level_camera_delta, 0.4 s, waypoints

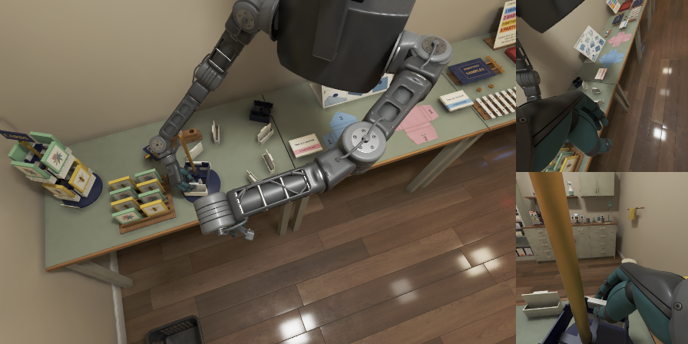R -299 1197 579, 57 82 -7, -5 -5 -100, 6, tips 16 35 125, 24 56 126, 7 56 125, -10 43 56. L -68 817 263, -10 96 -26, -35 -28 -90, 23, tips 15 -28 125, 24 -66 126, 6 -66 125, -10 -40 66. Base. Camera 1311, -1 88 47, 100 1 0

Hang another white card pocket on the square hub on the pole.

R500500501500500500516t500490500i500511500m500511500r500499502 L500500500500500500499t500500500i500500500m500500500r500500500 B500500500
